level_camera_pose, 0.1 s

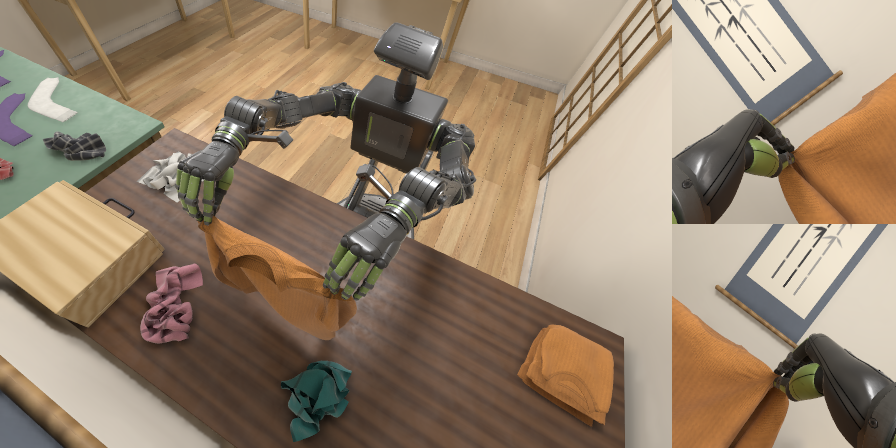R -215 458 320, -20 71 -68, -20 -71 -68, 0, tips 16 38 125, 22 51 126, 4 49 125, -13 47 121, -27 49 110. L 19 456 193, -47 70 -54, 46 71 53, 0, tips 16 -38 124, 22 -51 126, 6 -50 126, -12 -47 122, -28 -49 110. Base. Camera 886, 4 83 56, 100 -5 0
R446614330480571432480429432000t500500500i500500500m500500500r500500500l500500500 L505614298453570446546571553000t500500500i500500500m500500500r500500500l500500500 B500500500

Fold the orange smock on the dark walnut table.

Rt506543475i497474487m501490494 Lt505459475i496526486m498512493r500499500
